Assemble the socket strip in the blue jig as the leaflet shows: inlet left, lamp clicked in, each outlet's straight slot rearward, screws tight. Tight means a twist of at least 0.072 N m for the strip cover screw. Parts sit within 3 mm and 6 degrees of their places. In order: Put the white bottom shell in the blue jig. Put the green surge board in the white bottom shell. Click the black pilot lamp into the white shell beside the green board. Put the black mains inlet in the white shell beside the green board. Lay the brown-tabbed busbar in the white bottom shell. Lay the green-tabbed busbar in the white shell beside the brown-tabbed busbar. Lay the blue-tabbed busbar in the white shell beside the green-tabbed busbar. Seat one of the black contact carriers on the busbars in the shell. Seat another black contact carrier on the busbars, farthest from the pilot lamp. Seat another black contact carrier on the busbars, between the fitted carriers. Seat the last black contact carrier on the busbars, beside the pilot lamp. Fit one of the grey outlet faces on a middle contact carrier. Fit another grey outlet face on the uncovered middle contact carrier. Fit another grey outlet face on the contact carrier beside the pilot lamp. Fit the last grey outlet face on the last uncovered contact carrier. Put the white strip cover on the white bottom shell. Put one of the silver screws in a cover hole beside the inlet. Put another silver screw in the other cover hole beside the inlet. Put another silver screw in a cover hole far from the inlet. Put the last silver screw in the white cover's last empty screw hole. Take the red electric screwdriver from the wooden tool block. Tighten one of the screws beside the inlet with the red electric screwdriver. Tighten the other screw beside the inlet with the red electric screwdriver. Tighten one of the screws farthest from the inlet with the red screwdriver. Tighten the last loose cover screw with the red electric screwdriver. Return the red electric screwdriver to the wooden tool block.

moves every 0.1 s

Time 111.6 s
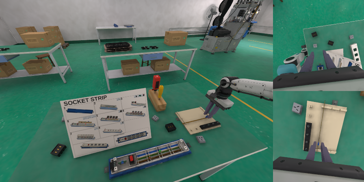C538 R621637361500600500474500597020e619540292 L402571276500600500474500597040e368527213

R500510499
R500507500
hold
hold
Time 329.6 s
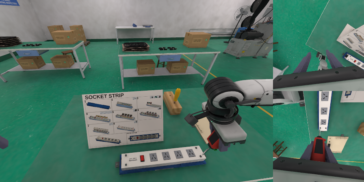C538 R581597298542591499503500600042e625524282 L402571276500600500571500571067e368532215

R500499500
hold
R500499501500499500500
R499496506500497501500
R498493512499495502500
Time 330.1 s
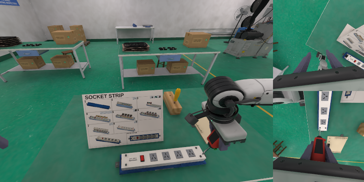C538 R581597299541591499501500600042e625524282 L402571276500600500571500571067e368532215

R497488522499491503500
R496484531499486503500
R496481535498484504500
R495480537498483504500
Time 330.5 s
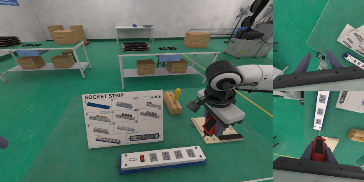C538 R580591312536593504482503598042e625522282 L402571276500600500571500571067e368532215

R495480538499483504500
R496480538500483503500e495490504
R496480538500483503500e494489504
R495480538500483503500
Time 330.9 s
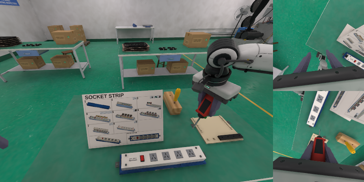C538 R578582328529595510457504590042e623518283 L402571276500600500571500571067e368532215

R495480538501482502500
R496480538501482502500
R496480538501483502500
R495480538501483502500
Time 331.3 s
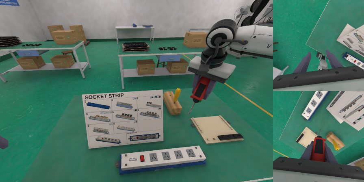C538 R576574345522596517435501576042e619515287 L402571276500600500571500571067e368532215

R495479537502482501500
R495479537502482501500e488490509
R496479538503483501500e487489509
R495480538503483500500
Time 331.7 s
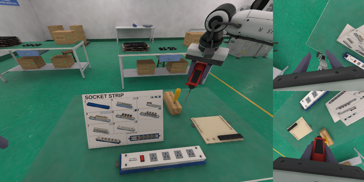C538 R573565362514596523417499556042e614512291 L402571276500600500571500571067e368532215

R495481537503482500500
R495482537503482500500
R496486538504483500500
R495492538504483499500
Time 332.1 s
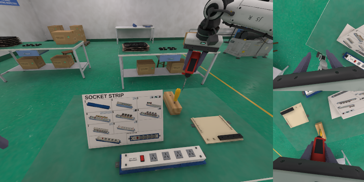C538 R571558378507595530405497532042e606510297 L402571276500600500571500571067e368532215

R495497538504483499500
R495501537505483499500
R496508535505484499500
R496516532505486498500
